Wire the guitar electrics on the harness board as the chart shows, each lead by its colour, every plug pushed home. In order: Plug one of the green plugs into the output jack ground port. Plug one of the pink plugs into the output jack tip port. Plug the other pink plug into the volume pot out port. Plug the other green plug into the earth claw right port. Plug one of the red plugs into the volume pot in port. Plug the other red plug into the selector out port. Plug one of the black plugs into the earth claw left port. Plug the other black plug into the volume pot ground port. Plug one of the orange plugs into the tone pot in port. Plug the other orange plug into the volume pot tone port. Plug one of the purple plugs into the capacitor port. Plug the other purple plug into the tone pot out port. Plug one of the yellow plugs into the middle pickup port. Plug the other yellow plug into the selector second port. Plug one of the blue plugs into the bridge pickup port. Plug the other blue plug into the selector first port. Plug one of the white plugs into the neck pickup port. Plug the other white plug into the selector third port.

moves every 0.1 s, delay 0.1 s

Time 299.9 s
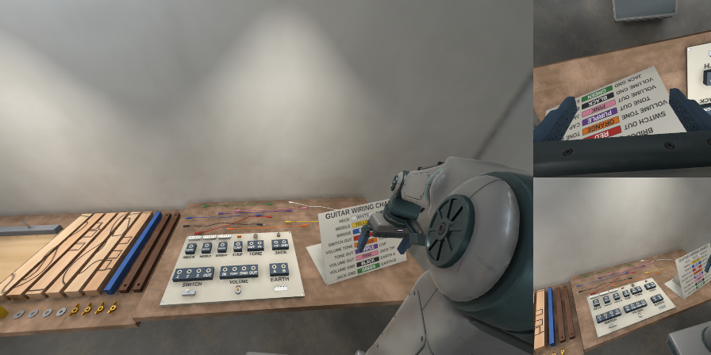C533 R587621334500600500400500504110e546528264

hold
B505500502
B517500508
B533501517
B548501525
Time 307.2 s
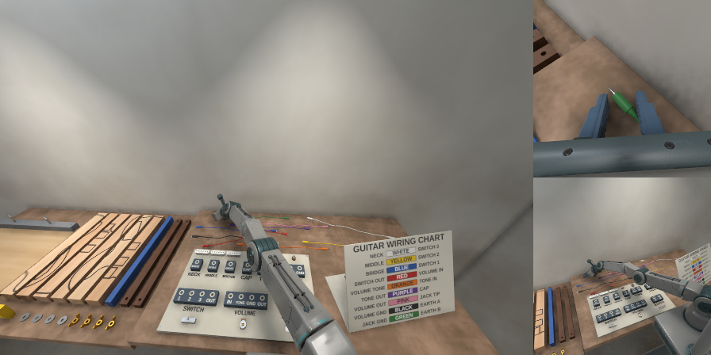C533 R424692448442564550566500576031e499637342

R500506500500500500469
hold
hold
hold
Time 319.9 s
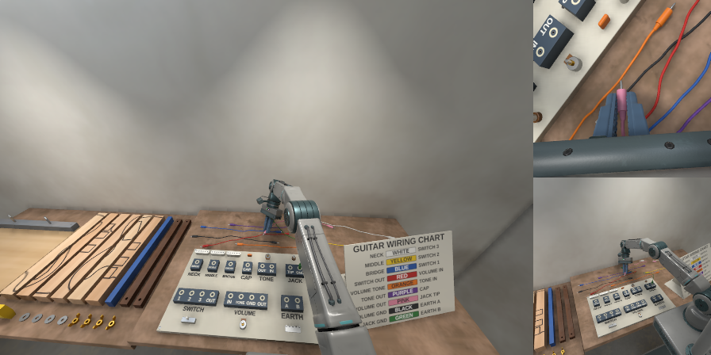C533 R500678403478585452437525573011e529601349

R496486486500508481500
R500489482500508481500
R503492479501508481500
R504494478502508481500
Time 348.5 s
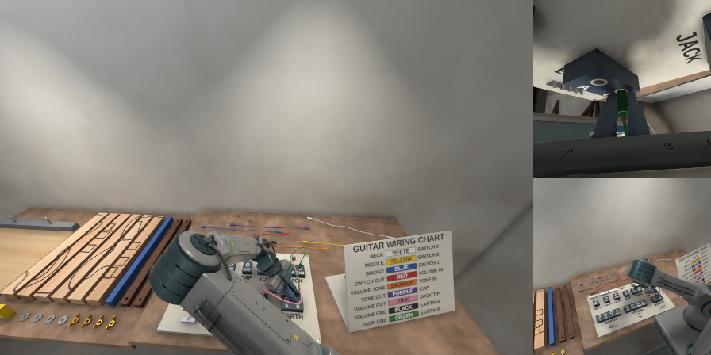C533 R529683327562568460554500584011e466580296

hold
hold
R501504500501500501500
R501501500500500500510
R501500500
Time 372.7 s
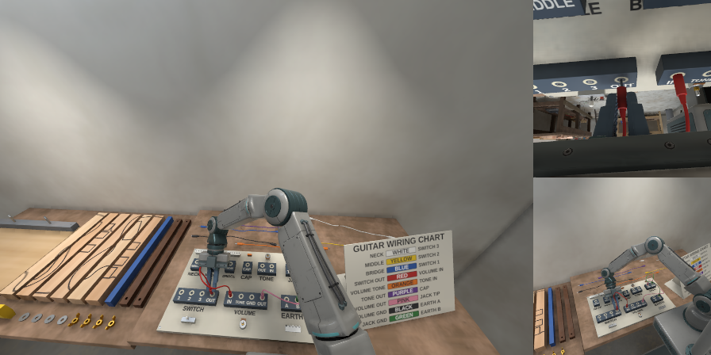C533 R450678332495570429600502495011e514584340

R500511499
R500513497
R500511497501500500500
hold
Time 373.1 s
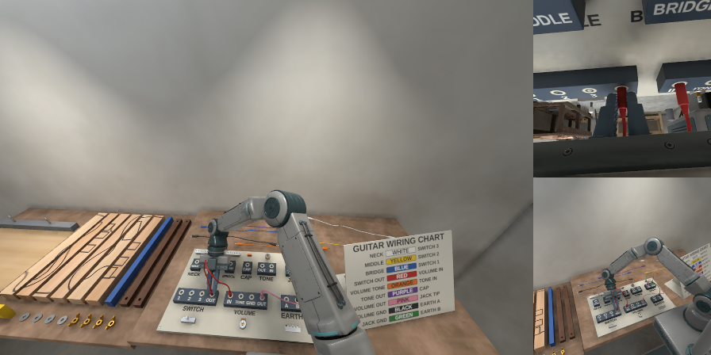C533 R449681332495570429600502495011e513586341

hold
hold
hold
hold
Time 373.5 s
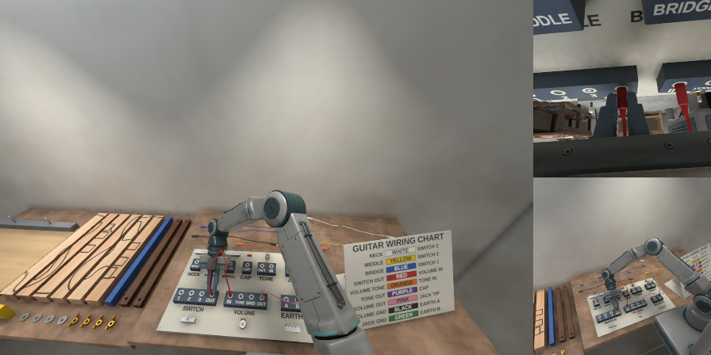C533 R449681332495570429600502495011e513586341

hold
R500510497
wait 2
R500507498
R500502500501500500510
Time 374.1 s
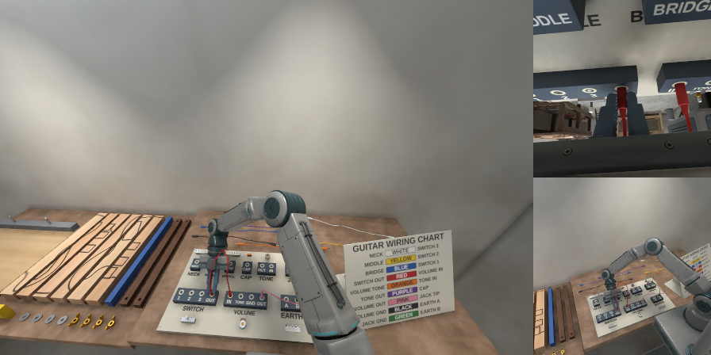C533 R449681332495570429600502494011e513586341

R500500500
R500497500500500500500
R501490507
R501481519
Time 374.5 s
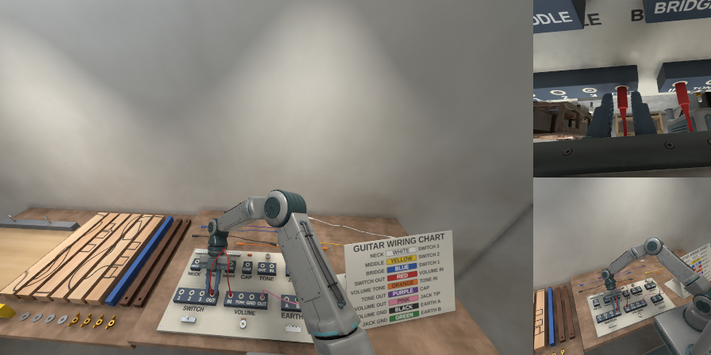C533 R450680332495570429600502494021e514586341

R500473528502500502500
R500470531504499506500
R499472528506497510500
R497476524509496513500
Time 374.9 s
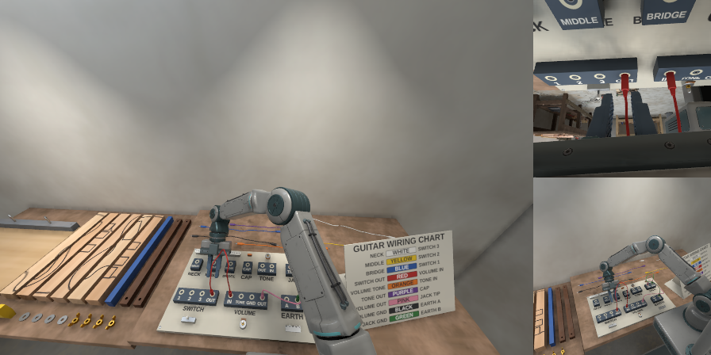C533 R450670343492572431600507495021e516583340

R495479521511495515500
R493479520512495516500
R492480520511495515500
R490481519512495514500
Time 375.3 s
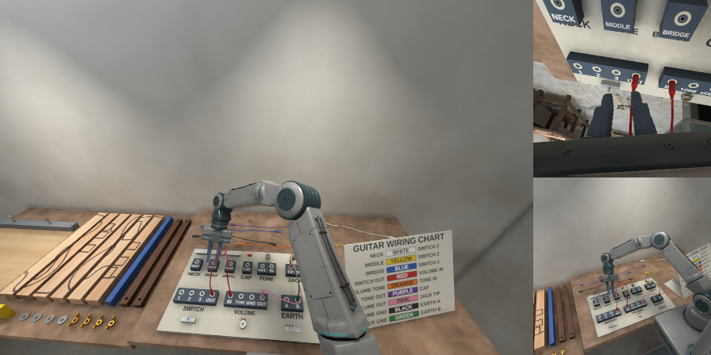C533 R447661351481579441596527505021e522577339

R488484520513495514500
R486486521513494514500
R486489522513494513500
R485492524514494512500
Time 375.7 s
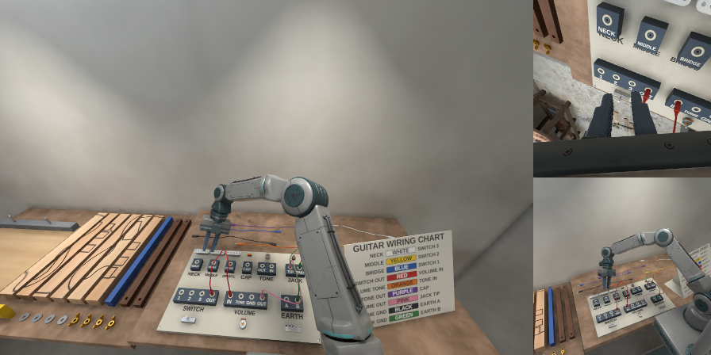C533 R442655359469583453588543518021e526574338

R484495523515494512500
R484498523515494512500e506505505
R484500524515494511500e508510508
R485500525515494511500e509513509
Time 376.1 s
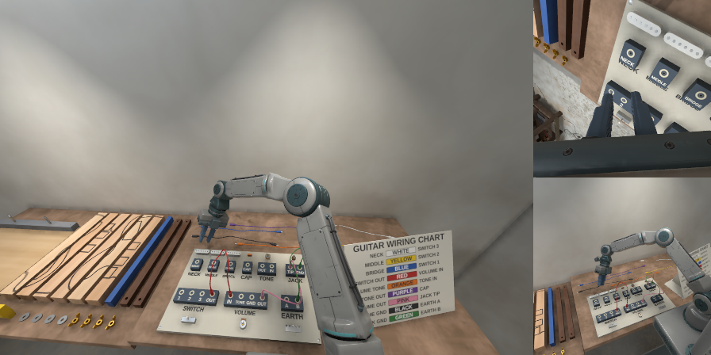C533 R436653368459585467578551535021e527575338

R484501524516494510500e508515509
R484503524516495509500e508515508
R484504523517495509500e506516509
R485505523517494508500e505517508
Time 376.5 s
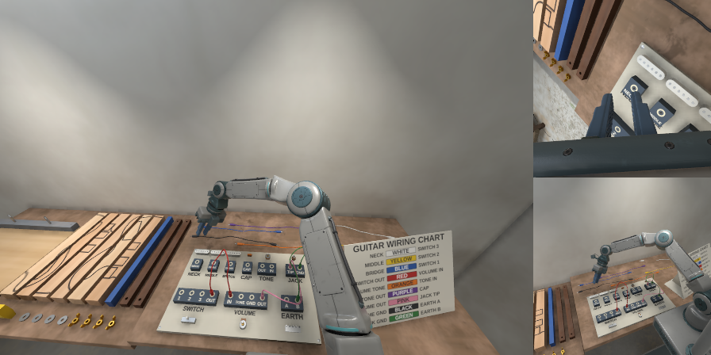C533 R430654378449584482568552552021e530581342

R485506523517494508500e504517508
R485509523517494507500e503519508
R486512522518495507500e504521509
R487514521518495506500e504524509
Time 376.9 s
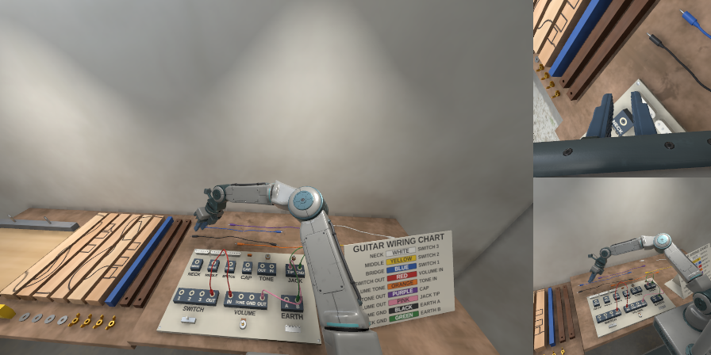C533 R423657387442581497557544570021e532588345

R488516519518495505500e503524508
R488519518519495505500e501522507
R489521515519495504500e499517505
R491523514519496504500e498514504
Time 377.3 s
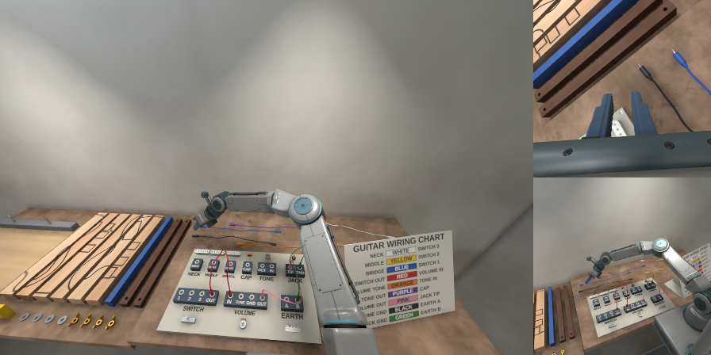C533 R418663395435575513549528583021e533597349

R492524512519496503500e494507501
R493526510519496502500e487499498
R494526509517497501500e480494496
R494526509512498501500e476495495
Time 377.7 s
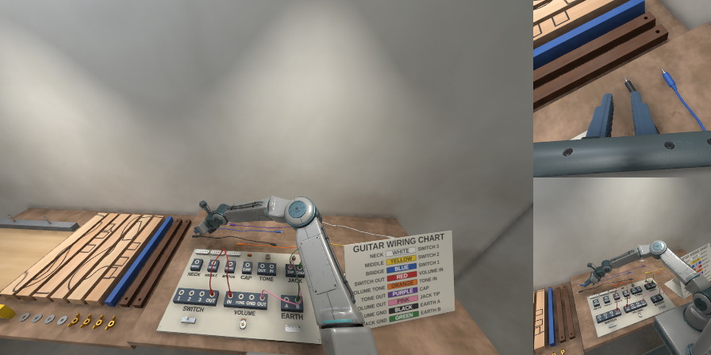C533 R415674400432568528543507590021e530601349

R496520507507499501500e480497496
Re488497497
hold
R501499500
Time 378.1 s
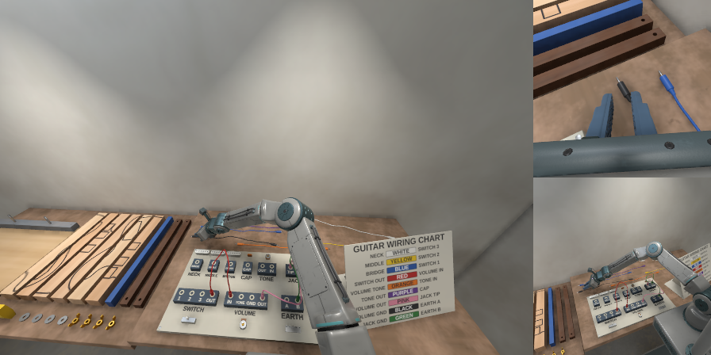C533 R414680402430564533542499591021e523600348

hold
R498502501500501499506
R492507505498503497500
R486513509497505494500
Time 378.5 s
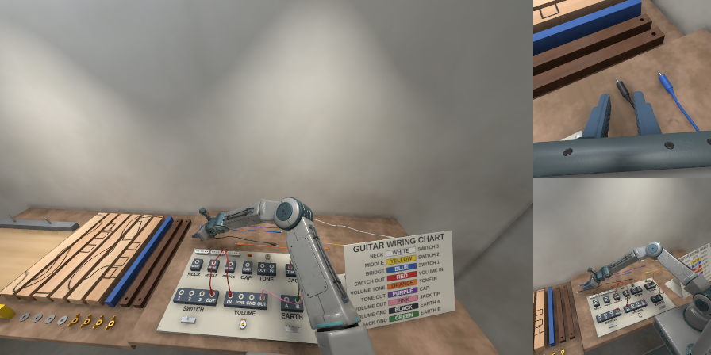C533 R413680403431565533543499590027e522599348

R483519512496507492500
R483519510496508493500
R487520506497505496500
R493519505499502498500
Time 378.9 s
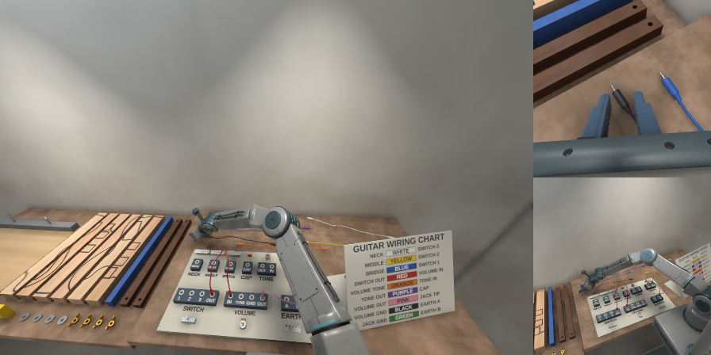C533 R407688406441573535551500586027e513608347

R498513503
R499505501
hold
hold
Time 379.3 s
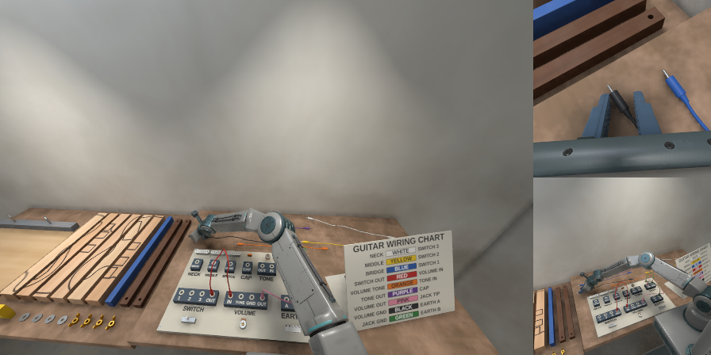C533 R405692408442573535551500586027e509613347

R500502500500500500473
hold
hold
hold
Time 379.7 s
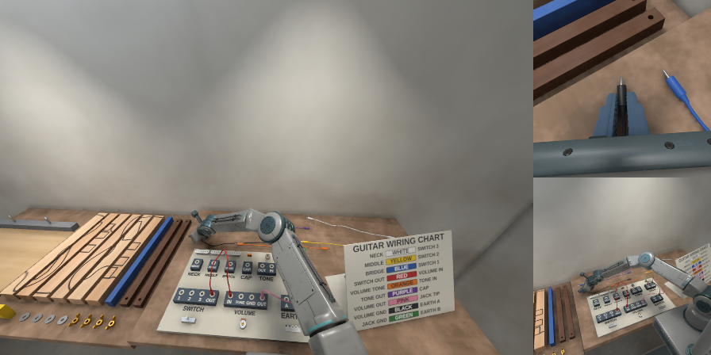C533 R405692408441573535551500586011e509613347

hold
hold
R505487496498500498500
R512472492495501496500
R522459486492501493500
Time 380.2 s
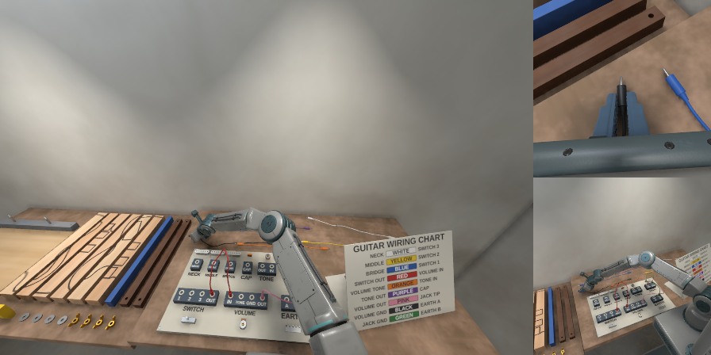C533 R407689406443574534552500586011e510612346

R530460479488501490500
R536464474486501489500
R541469471485501488500
R545473469485501487500
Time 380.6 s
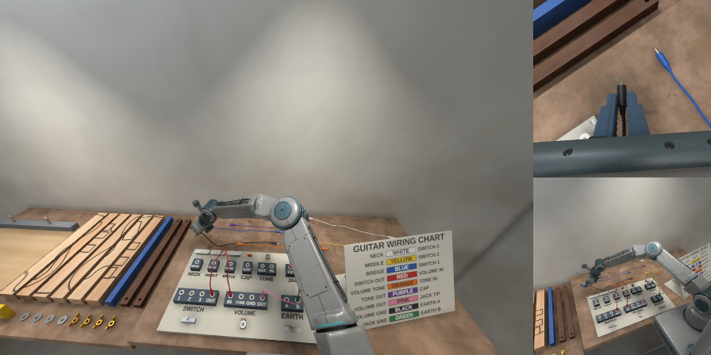C533 R419674398454586523554507584011e519598347

R545475468485501487500
R545476468486501486500e523476494
R546476468486502486500
R547477468486502485500
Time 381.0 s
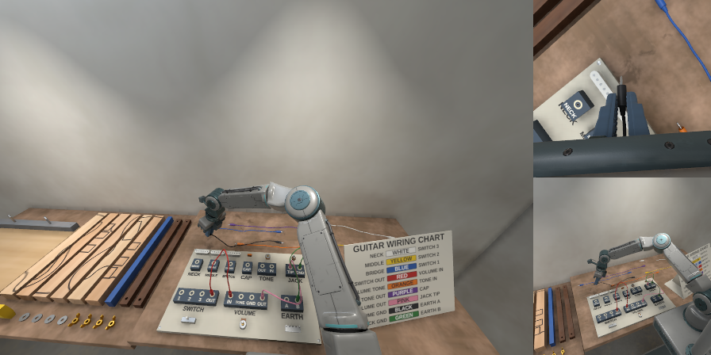C533 R437664386470595507557512581011e529586345

R548478468486502485500
R549482467486502485500
R550486468486502485500
R551491468486502485500
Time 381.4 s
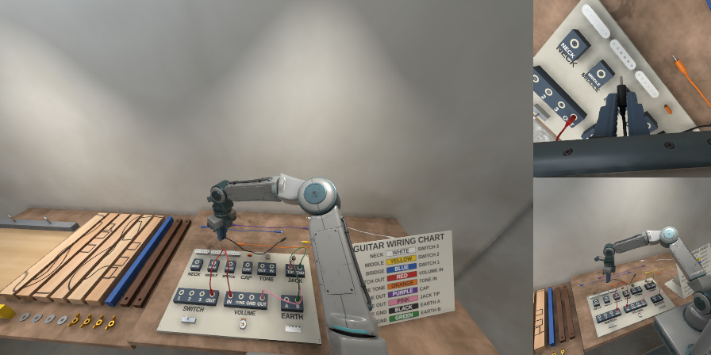C533 R456656373490599489562515577011e537577341

R551495469486502484500
R552500469487502484500
R553502470488502484500
R553503470488502484500e516496497
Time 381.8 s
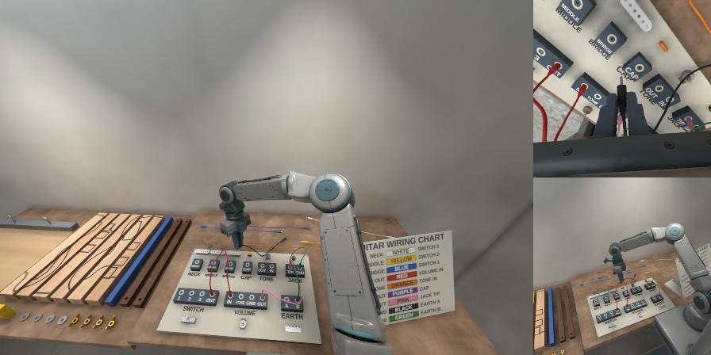C533 R476655361510596472567514573011e543572338

R552504471488502483500
R551508471488502483500
R549513471488501483500
R544524472489501483500
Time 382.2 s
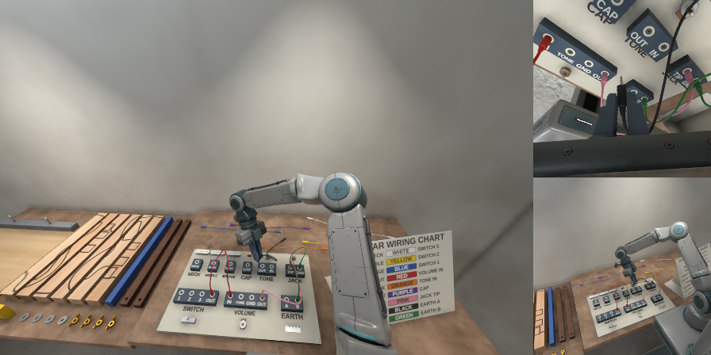C533 R496657349529586458572509569011e549570336

R537533473490501484500
R532534471491501486500
R531529467494501489500
R529520467497500494500
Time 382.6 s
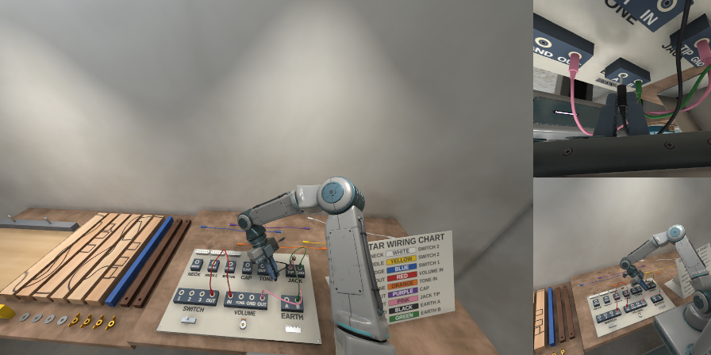C533 R511669338545571446574503567011e550576339

R525512471
R515505482
hold
hold
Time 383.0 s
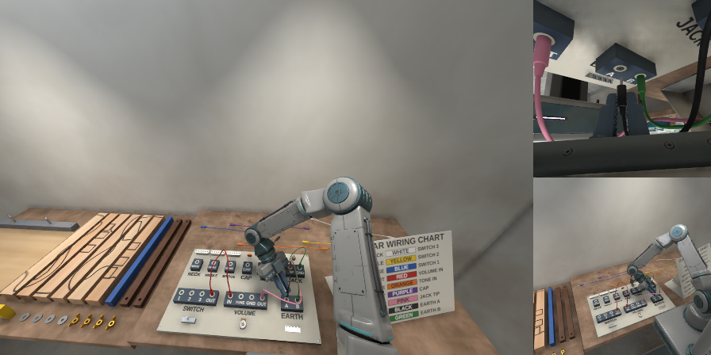C533 R520674328548569446574502567011e554576339

R499500501
hold
hold
R500502500
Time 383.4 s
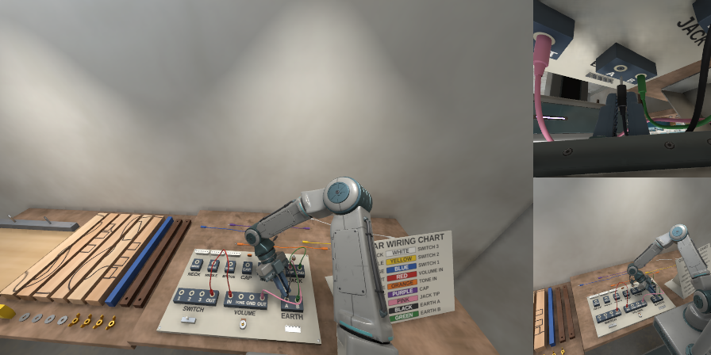C533 R520674328548569445574502567011e554576339

R500504500
R500506500
R500508500
R500508500
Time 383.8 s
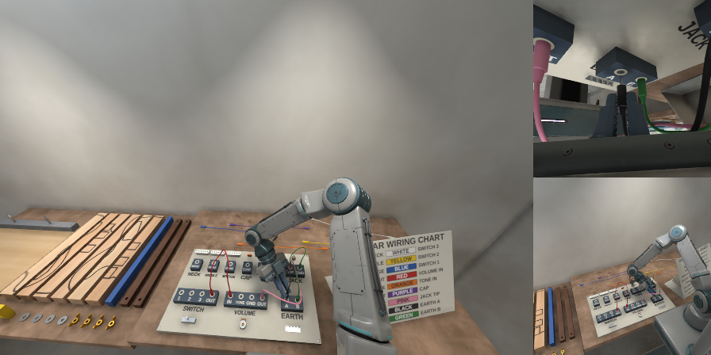C533 R520676328548569445574502567011e554577340

R500508500
hold
hold
hold
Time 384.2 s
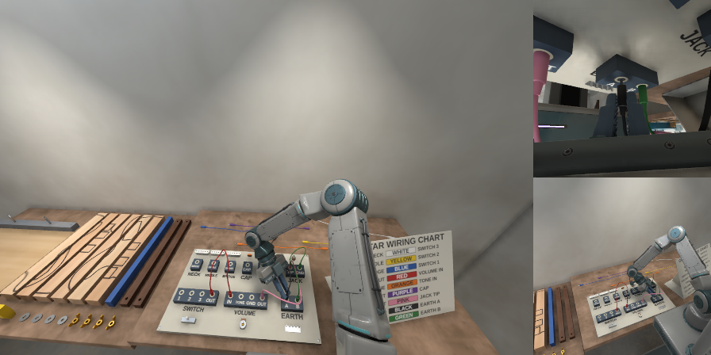C533 R520678328548569445574502567011e553579341

R501506500
R501510499
R502513498
R502514497500500500500
R502512497
